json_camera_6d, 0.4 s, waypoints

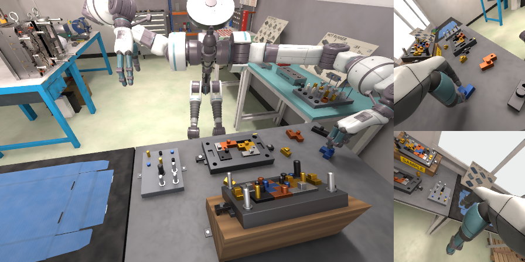R -267 -240 739, 1 77 64, 0 64 -77, 119, tips 21 -14 152, 30 130 154, 6 130 155. L 568 56 719, -2 77 64, 97 -13 20, 11, tips 22 -36 153, 23 -80 155, 9 -54 93. Base. Camera 573, -1 -77 -64
{"right": {"position": [-0.267, -0.240, 0.739], "rotation": [1.000, -0.005, -0.010, -0.004, 0.642, -0.767], "gripper": 0.119, "thumb": [0.021, -0.014, 0.152], "index": [0.030, 0.130, 0.154], "middle": [0.006, 0.130, 0.155]}, "left": {"position": [0.568, 0.056, 0.719], "rotation": [-0.237, -0.622, 0.746, 0.971, -0.133, 0.197], "gripper": 0.011, "thumb": [0.022, -0.036, 0.153], "index": [0.023, -0.080, 0.155], "middle": [0.009, -0.054, 0.093]}, "base": [0.000, 0.000, 0.000]}

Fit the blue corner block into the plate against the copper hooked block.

{"right": {"position": [-0.267, -0.239, 0.739], "rotation": [1.000, -0.005, -0.010, -0.004, 0.642, -0.766], "gripper": 0.119, "thumb": [0.021, -0.014, 0.152], "index": [0.030, 0.130, 0.154], "middle": [0.006, 0.130, 0.155]}, "left": {"position": [0.568, 0.071, 0.731], "rotation": [-0.229, -0.624, 0.748, 0.973, -0.128, 0.191], "gripper": 0.011, "thumb": [0.022, -0.036, 0.153], "index": [0.023, -0.080, 0.155], "middle": [0.009, -0.054, 0.092]}, "base": [0.000, 0.000, 0.000]}
